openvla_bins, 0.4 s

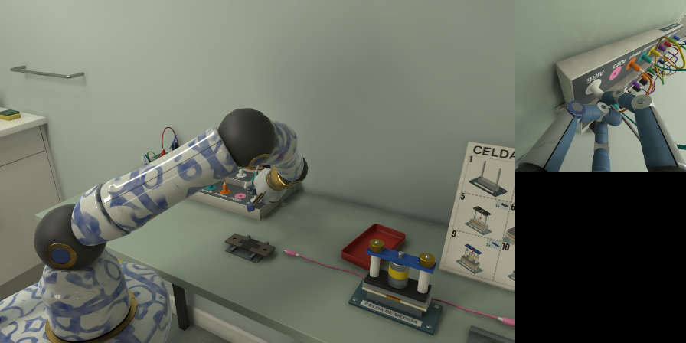R 2 65 1218, -32 29 90, -31 -93 18, 12, tips 0 22 117, 7 7 142, -7 7 142. Base. Camera 626, -5 -91 -41

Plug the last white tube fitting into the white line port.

128 128 128 128 128 128 21 128 128 128 128 128 128 128 128 128 128 128 128
